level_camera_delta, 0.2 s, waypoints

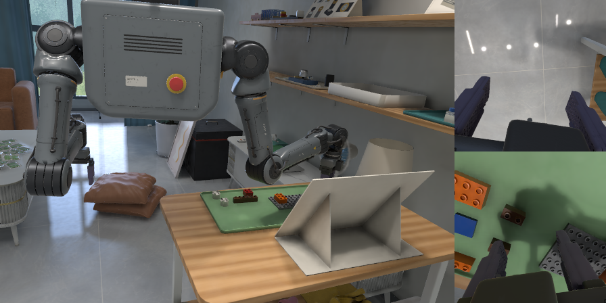R 426 519 1241, -1 100 0, -55 0 -84, 62. L -506 525 1146, 0 100 0, 99 0 10, 94. Base. Camera 591, 2 31 95, 100 -8 0

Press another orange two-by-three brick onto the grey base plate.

R551505510499529499500 L500500500 B500500500
